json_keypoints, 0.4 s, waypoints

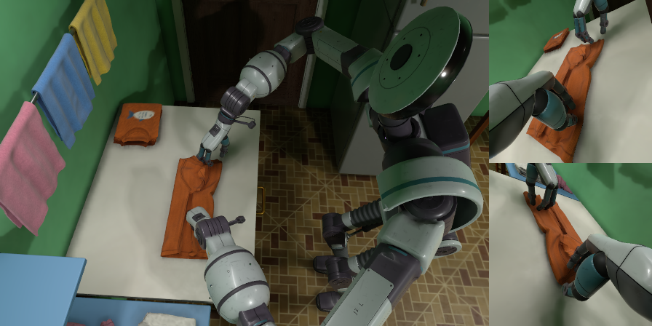R 627 -210 821, 0 0 -100, 77 64 0, 38, tips 21 29 153, 30 87 155, 5 87 154. L 646 101 803, 0 0 -100, -63 78 0, 12, tips 22 -42 154, 30 -75 155, 6 -75 154. Base. Camera 499 641 1963, 1 -59 -81, -100 -4 1
{"right": {"points": [627.3, -209.6, 941.0, 604.9, -228.6, 821.1, 649.7, -191.2, 821.0], "thumb": [21.0, 28.5, 152.9], "index": [29.5, 87.3, 154.7], "middle": [5.5, 87.4, 154.2]}, "left": {"points": [646.2, 101.3, 923.4, 635.7, 113.9, 803.5, 655.9, 88.9, 803.4], "thumb": [21.6, -42.1, 153.8], "index": [30.2, -74.6, 154.9], "middle": [6.3, -74.7, 154.5]}, "base": [0.0, 0.0, 0.000]}

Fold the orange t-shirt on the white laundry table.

{"right": {"points": [628.0, -209.7, 926.4, 605.4, -228.8, 806.5, 650.4, -191.2, 806.4], "thumb": [20.9, 28.7, 152.9], "index": [29.5, 87.2, 154.7], "middle": [5.5, 87.5, 154.2]}, "left": {"points": [646.3, 101.3, 919.4, 634.7, 114.9, 799.5, 656.4, 88.2, 799.3], "thumb": [21.6, -40.9, 152.6], "index": [30.3, -76.4, 155.5], "middle": [6.4, -75.1, 154.8]}, "base": [-0.1, 0.1, 0.000]}
